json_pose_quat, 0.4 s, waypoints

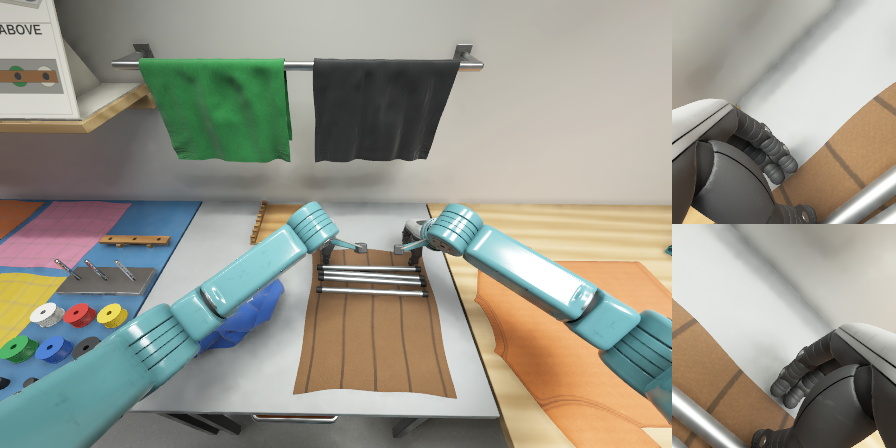R 585 -183 781, 0 0 -100, 100 -1 0, 31, tips 15 24 124, 21 70 125, 4 70 126. L 590 23 781, 0 0 -100, -100 1 0, 31, tips 15 -24 124, 21 -70 126, 4 -70 125. Base. Head 0 45. Camera 180 0 1289, 71 0 -71, 0 -100 0
{"right": {"position": [0.585, -0.183, 0.781], "rotation": [0.001, 0.709, 0.705, -0.001], "gripper": 0.031, "thumb": [0.015, 0.024, 0.124], "index": [0.021, 0.070, 0.125], "middle": [0.004, 0.070, 0.126]}, "left": {"position": [0.590, 0.023, 0.781], "rotation": [0.000, 0.704, -0.710, 0.000], "gripper": 0.031, "thumb": [0.015, -0.024, 0.124], "index": [0.021, -0.070, 0.126], "middle": [0.004, -0.070, 0.125]}, "base": [0.000, 0.000, 0.000], "head": [0.001, 0.785]}

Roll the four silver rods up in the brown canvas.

{"right": {"position": [0.583, -0.183, 0.781], "gripper": 0.032, "thumb": [0.015, 0.023, 0.124], "middle": [0.004, 0.070, 0.125]}, "left": {"position": [0.588, 0.023, 0.781], "gripper": 0.032, "thumb": [0.015, -0.023, 0.124]}, "head": [0.003, 0.784]}
